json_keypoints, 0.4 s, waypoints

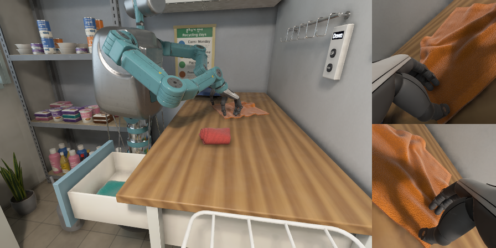R 539 -39 862, 0 0 -100, 93 38 0, 40, tips 15 19 124, 21 74 126, 4 75 126. L 470 162 862, 0 0 -100, -97 -25 0, 40, tips 15 -19 124, 21 -74 125, 4 -75 125. Base. Camera 487 -1004 1163, -17 92 -36, 98 18 -2
{"right": {"points": [538.9, -38.7, 982.1, 511.4, -50.3, 862.1, 566.8, -27.6, 862.1], "thumb": [14.8, 19.5, 124.3], "index": [21.0, 74.0, 125.6], "middle": [3.7, 74.7, 125.7]}, "left": {"points": [470.1, 161.9, 981.9, 441.3, 155.0, 861.8, 499.4, 170.0, 862.0], "thumb": [15.3, -19.5, 124.2], "index": [21.1, -74.3, 125.5], "middle": [3.8, -74.5, 125.3]}, "base": [0.0, 0.0, 0.000]}

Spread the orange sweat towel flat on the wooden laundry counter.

{"right": {"points": [538.4, -38.5, 978.2, 511.0, -50.2, 858.2, 566.5, -27.2, 858.3], "thumb": [14.9, 19.2, 124.3], "index": [21.0, 74.1, 125.6], "middle": [3.6, 74.2, 125.7]}, "left": {"points": [470.1, 162.1, 978.0, 441.3, 155.0, 857.9, 499.6, 170.0, 858.1], "thumb": [15.4, -19.2, 124.2], "index": [21.0, -74.4, 125.7], "middle": [3.9, -74.6, 125.3]}}
